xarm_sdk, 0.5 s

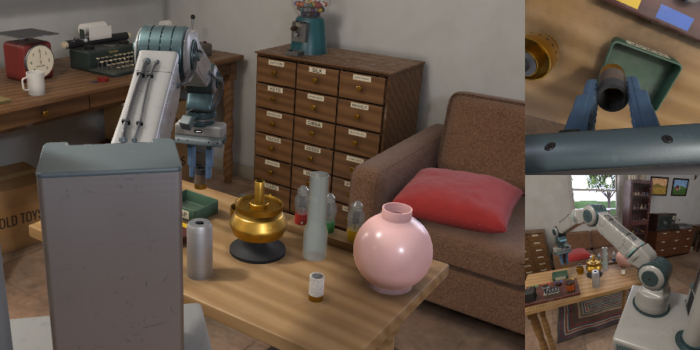R 683 -195 903, 0 1 -100, 40 92 1, 28. Base. Camera -781 -8 1460, 91 -21 -36, -21 -98 3
arm.set_servo_cartesian([682.8, -194.9, 903.3, 179.5, -0.4, 156.7])
arm.set_gripper_position(217)
base.move(0.0, 0.0, 0.0)

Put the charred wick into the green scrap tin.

arm.set_servo_cartesian([723.3, -172.2, 869.4, 179.3, 0.1, 155.6])
arm.set_gripper_position(179)
